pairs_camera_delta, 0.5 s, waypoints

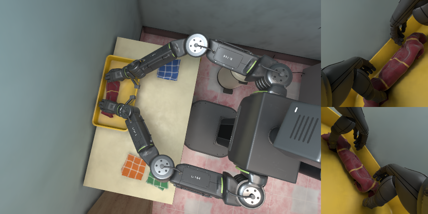R -247 -149 977, -30 1 95, -94 14 -30, 58, tips 13 4 105, 17 75 106, 3 74 105, -10 76 102, -23 74 92. L -276 -15 966, -30 1 95, 91 32 28, 59, tips 12 -3 104, 18 -75 105, 3 -75 105, -10 -75 102, -23 -76 91. Base. Camera 995, 0 -8 -100

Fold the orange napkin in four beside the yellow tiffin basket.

R: position x=+9 y=-1 z=-43 grip=+1 thumb thumb_x=+0 thumb_y=+0 thumb_z=+0 index index_x=+0 index_y=+0 index_z=+0 middle middle_x=+0 middle_y=+0 middle_z=+0 ring ring_x=+0 ring_y=+0 ring_z=+0 little little_x=+0 little_y=+3 little_z=-1 | L: position x=+10 y=-1 z=-43 grip=+1 thumb thumb_x=+0 thumb_y=+0 thumb_z=+0 index index_x=+0 index_y=+1 index_z=+0 middle middle_x=+0 middle_y=+0 middle_z=+0 ring ring_x=-1 ring_y=-1 ring_z=+0 little little_x=+0 little_y=+0 little_z=+0 | base forward=+0 left=+0 turn_left=+0.0
